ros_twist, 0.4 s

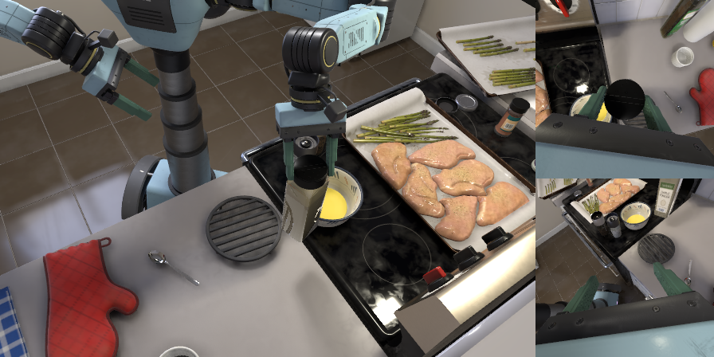R 383 122 276, -16 71 -68, 97 24 2, 96. L 504 480 295, 41 18 -89, 37 -93 -1, 62. Camera 989 489 890, -60 -10 -79, -23 97 4

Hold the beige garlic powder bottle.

right_twist: {linear: {x: 0.027, y: 0.064, z: -0.039}, angular: {x: 0.51, y: 0.01, z: -0.80}}
right_gripper: {position: 0.096}
left_twist: {linear: {x: -0.007, y: -0.203, z: -0.001}, angular: {x: -0.01, y: -0.01, z: -0.34}}
left_gripper: {position: 0.052}
